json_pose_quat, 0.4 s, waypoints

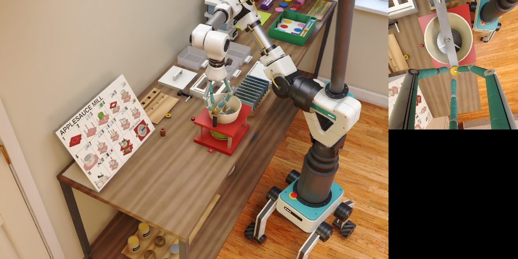R 414 -335 1020, 0 0 -100, 42 91 0, 32, tips 0 -22 198, 18 8 198, -21 13 199. Base. Camera 1375 553 2119, -50 -53 -69, -73 69 0
{"arm": {"position": [0.414, -0.335, 1.020], "rotation": [0.001, -0.218, -0.976, 0.001], "gripper": 0.032, "thumb": [0.000, -0.022, 0.198], "index": [0.018, 0.008, 0.198], "middle": [-0.021, 0.013, 0.199]}, "base": [0.000, 0.000, 0.000]}

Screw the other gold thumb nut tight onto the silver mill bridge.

{"arm": {"position": [0.424, -0.430, 1.018], "rotation": [0.009, -0.260, -0.965, 0.033], "gripper": 0.034, "thumb": [0.000, -0.023, 0.199], "index": [0.020, 0.012, 0.199], "middle": [-0.021, 0.012, 0.199]}, "base": [-0.001, 0.000, 0.000]}
